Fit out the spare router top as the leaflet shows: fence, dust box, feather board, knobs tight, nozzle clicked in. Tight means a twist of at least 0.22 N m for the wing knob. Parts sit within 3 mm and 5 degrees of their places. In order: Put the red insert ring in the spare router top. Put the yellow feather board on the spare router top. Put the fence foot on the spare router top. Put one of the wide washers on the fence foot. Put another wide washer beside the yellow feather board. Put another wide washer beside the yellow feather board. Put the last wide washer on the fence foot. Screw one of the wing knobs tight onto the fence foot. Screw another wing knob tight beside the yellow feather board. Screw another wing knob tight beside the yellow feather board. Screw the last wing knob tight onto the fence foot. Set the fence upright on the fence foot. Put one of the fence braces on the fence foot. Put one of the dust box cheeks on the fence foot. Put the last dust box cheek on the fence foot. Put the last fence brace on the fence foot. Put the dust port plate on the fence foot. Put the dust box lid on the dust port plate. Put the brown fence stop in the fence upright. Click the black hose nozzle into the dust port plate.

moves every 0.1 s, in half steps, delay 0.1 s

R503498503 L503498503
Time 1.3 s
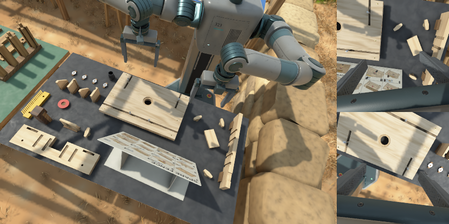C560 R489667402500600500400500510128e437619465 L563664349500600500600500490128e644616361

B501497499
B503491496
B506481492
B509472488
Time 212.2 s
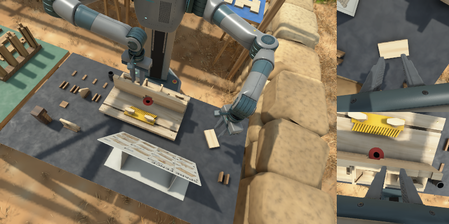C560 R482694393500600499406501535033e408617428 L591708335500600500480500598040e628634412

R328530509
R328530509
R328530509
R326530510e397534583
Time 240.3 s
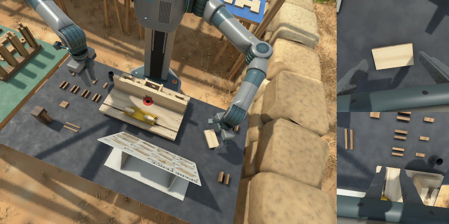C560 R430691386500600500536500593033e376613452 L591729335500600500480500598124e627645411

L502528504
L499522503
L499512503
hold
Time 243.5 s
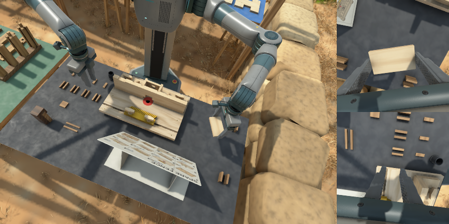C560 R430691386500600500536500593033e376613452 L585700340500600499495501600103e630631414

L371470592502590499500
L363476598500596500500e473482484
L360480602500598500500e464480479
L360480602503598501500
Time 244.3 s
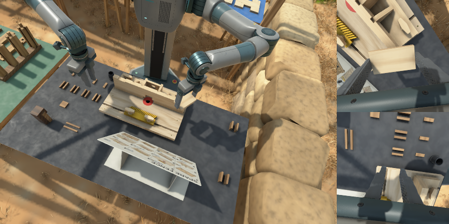C560 R430691386500600500536500593033e376613452 L544692370500600499583500556103e621625409

L360480602500598500500e404480458
L360478602500598500500e396478460
L363482600501596502500
L377494592503588501500
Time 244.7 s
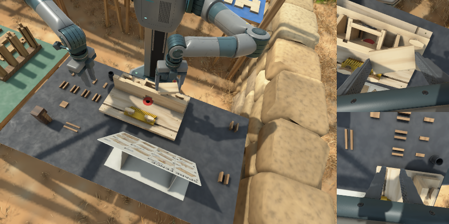C560 R430691386500600500536500593033e376613452 L524689384500600499599500511103e607622403

L396512576503574501500
L431534551501550502500
L463546530
L486538513
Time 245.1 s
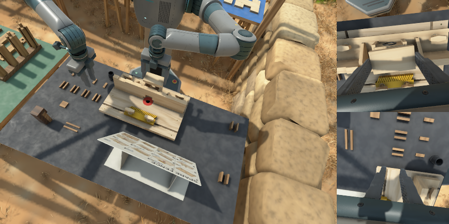C560 R429691386500600500536500593033e376613452 L506691397500600500594500467103e591622398

L499522507
hold
hold
hold
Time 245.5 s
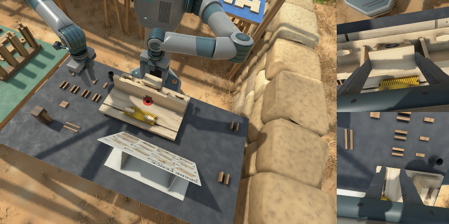C560 R430691386500600500536500593033e376613452 L505695398500600500593500464103e590625397

hold
L502514499
L502528499502502499500
L500530500
L500524500
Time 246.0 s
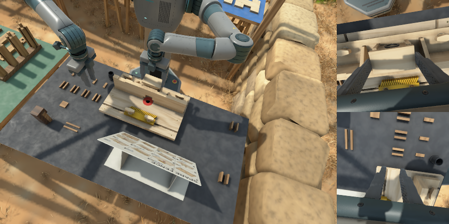C560 R430691386500600500536500593033e376613452 L505697398500600500593500464103e590627397

L501516502
R502498504 L501514502e497504499
L502512504
L501510502
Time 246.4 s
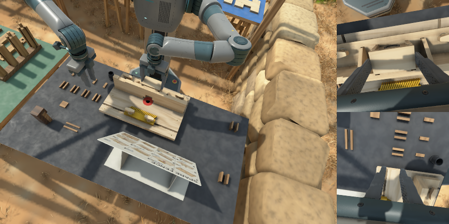C560 R430691386500600500536500593033e376613452 L505701398500600501593500464103e590629396

L501508502
hold
hold
hold
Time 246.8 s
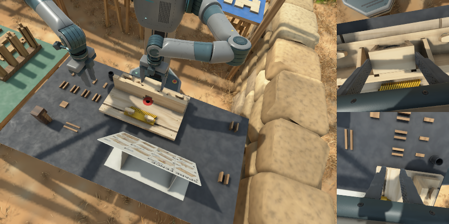C560 R430691386500600500536500593033e376613452 L505703398500600501593500464103e589629396

L502500504500500500519
hold
hold
L501498502
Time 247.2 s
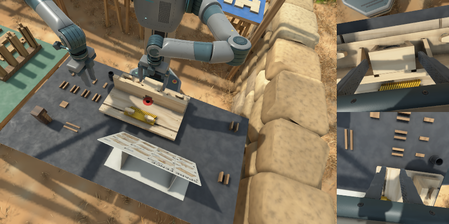C560 R430691386500600500536500593033e376613452 L505703398500600500593500464122e589629396

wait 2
R492500497500500500536 L501482502
R478502490 L504462500
R452506476 L520438495
R426510464 L542424487
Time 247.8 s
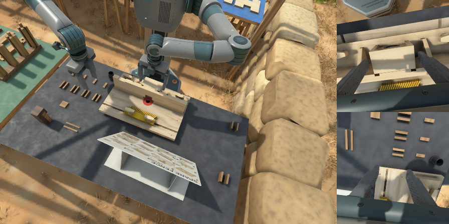C560 R428691385500600500536500593069e376614452 L505701398500600501593500464122e589628397

R400514449 L577420476
R379518439 L606424467500500500460
R368520433e497530493 L625428460500500500460e610476544
R362522429 L630432458500502500470e608482547
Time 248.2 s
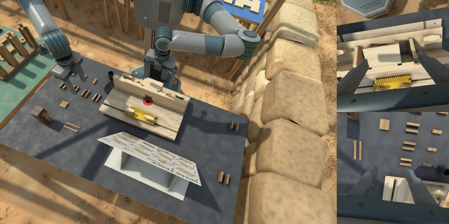C560 R417693380501600501536499593069e374618453 L512691395500600500593500464122e599623400

R359522428 L623438461e597482548
R359524428 L608446466
R359522428 L580458474
R363522431 L556472483
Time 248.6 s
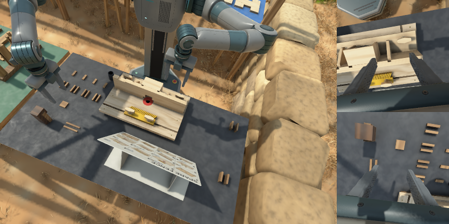C560 R392697367501600501536498593069e375623450 L534679388499600500593501463080e616619408

R380528441 L532484492
R403536452
R437530469
hold
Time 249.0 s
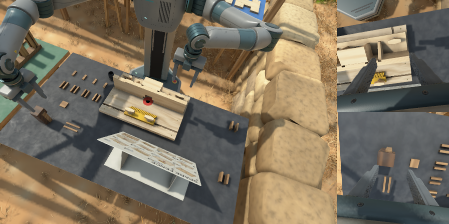C560 R372702357501600501536498593069e382630441 L541676385500600500593500463080e621619411

hold
hold
R501498502
R501498502498500501500
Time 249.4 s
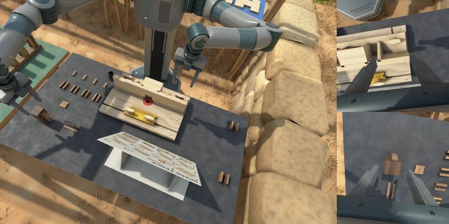C560 R368704355500600501536499593069e385633438 L541676385500600500593500463080e621619411

hold
hold
R502516504
R503534503
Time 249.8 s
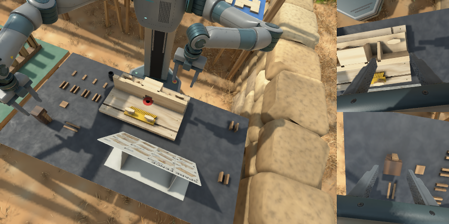C560 R368704354500600500536500593069e385633439 L541676385500600500593500463080e621619411

R503546503 L501498502
R501546502
R501542502
R502538504
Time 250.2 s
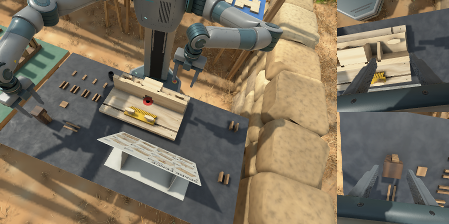C560 R368711354500600500536500593069e385636438 L541676385500600500593500463080e621619411

R502532504
R502524504
hold
hold
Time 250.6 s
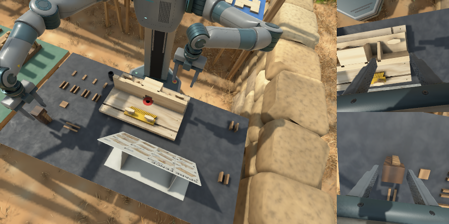C560 R368716354500600500536500593069e385640438 L541676385500600500593500463080e621619411

hold
hold
R502498504500500500460
R502498504500500500460
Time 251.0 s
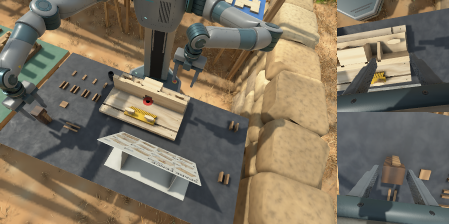C560 R368717354500600500536500593069e385640438 L541676385500600500593500463080e621619411

R502498504500500500460
R502498504500500500490
R502498504500500500490
R502498504500500500490
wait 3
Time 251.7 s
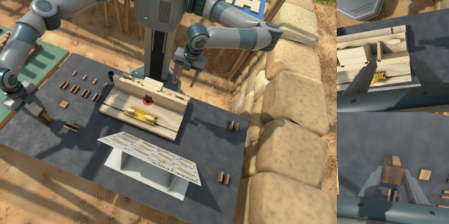C560 R368717354500600500536500593048e386640438 L541676385500600500593500463080e621619411

hold
hold
R503498505
hold
R503496507
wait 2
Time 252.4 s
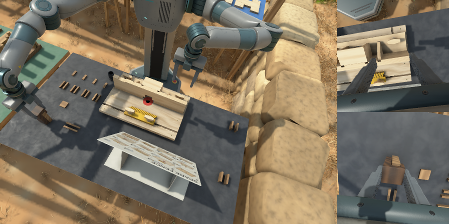C560 R368717354500600500536500593048e385640438 L541676385500600500593500463080e621619411

hold
hold
R502488504
R502474504
R502450504
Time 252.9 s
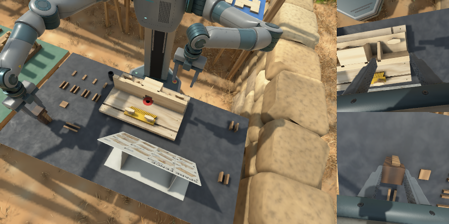C560 R368717354500600500536500593048e385640438 L541676385500600500593500463080e621619411

R503426505
R503402505
R503388507
R514388511
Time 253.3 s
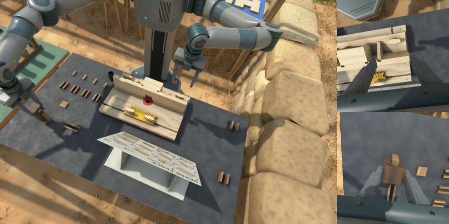C560 R368708354500600500536500593048e385635439 L541676385500600500593500463080e621619411

R531398519
R558422535
R586446553e467452539
R615470564e458458548
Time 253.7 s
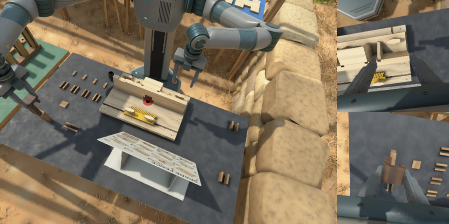C560 R372692356500600500536500593048e383626442 L541676385500600500593500463080e621619411

R635488572e461464549
R650498581e469472538
R657500584e481478526
R660502585e492478517
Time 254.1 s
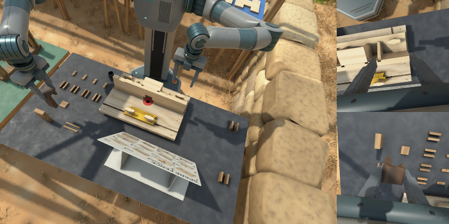C560 R391688366499600499536501593048e376618450 L541676385500600500593500463080e621619411

R660502585
R658502586
R660502585
R660502585
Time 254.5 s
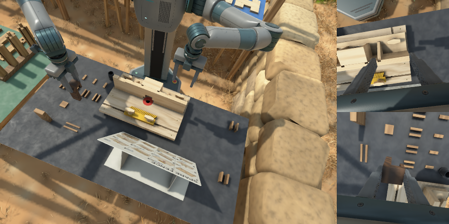C560 R416689378499600499536501593048e375615453 L541676385500600500593500463080e621619411

R660502585e543474469
R660502585
R657502584
R645510576
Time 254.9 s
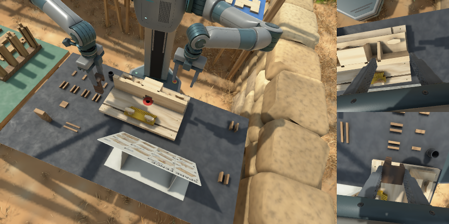C560 R438689389499600500536501593048e380610449 L541676385500600500593500463080e621619411

R625520566
R586520548
R548514528
hold
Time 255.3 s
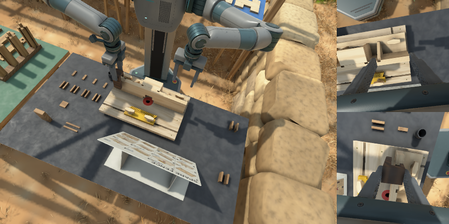C560 R462691401499600500536500593048e389608443 L541676385500600500593500463080e621619411

hold
hold
hold
R502508504
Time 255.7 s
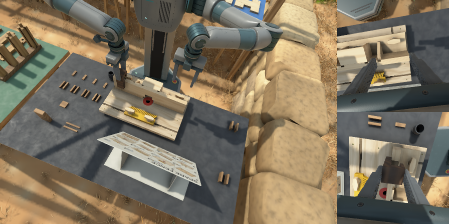C560 R464692402500600500536500593048e390608442 L541676385500600500593500463080e621619411

R502518504e506508493
R500524504
R500522504
R500518504
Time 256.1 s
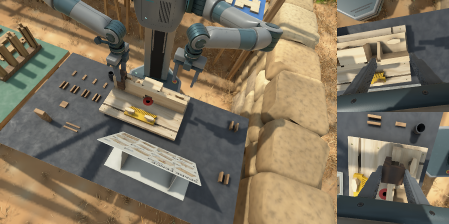C560 R464695402500600499536501593048e391608441 L541676385500600500593500463080e621619411

R500516504
R500512504
hold
hold
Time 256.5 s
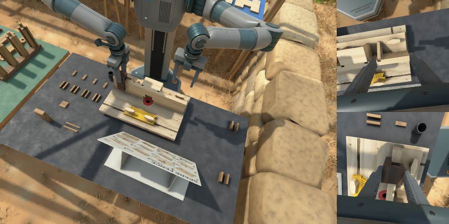C560 R464697402500600499536501593048e391610441 L541676385500600500593500463080e621619411

hold
hold
R500512504
R500524504
R500528504
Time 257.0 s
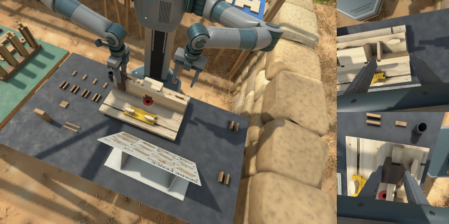C560 R464698402500600499536501593048e391610441 L541676385500600500593500463080e621619411

R500524504
R500520504
R500516504
R500512504
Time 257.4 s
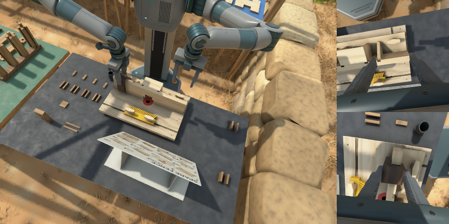C560 R464702402500600499536501593048e391612440 L541676385500600500593500463080e621619411

R500510504503500501500
R500510504
hold
hold
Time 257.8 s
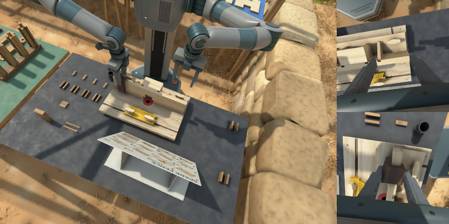C560 R464702402500600499536501593048e391613440 L541676385500600500593500463080e621619411

R500502504
R502494504
R502480504
R503464505
R501452506
R501448506
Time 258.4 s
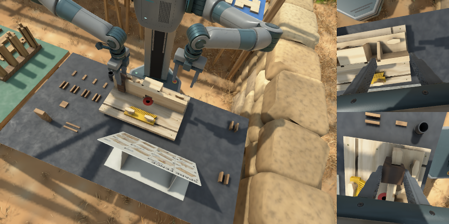C560 R464701402499600500536500593048e391612440 L541676385500600500593500463080e621619411

R500454504
R500464504
hold
R500486504
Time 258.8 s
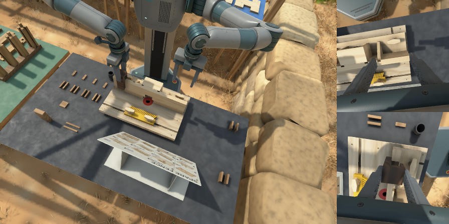C560 R464694402499600500536501593048e391608441 L541676385500600500593500463080e621619411

hold
hold
hold
hold
R500508504
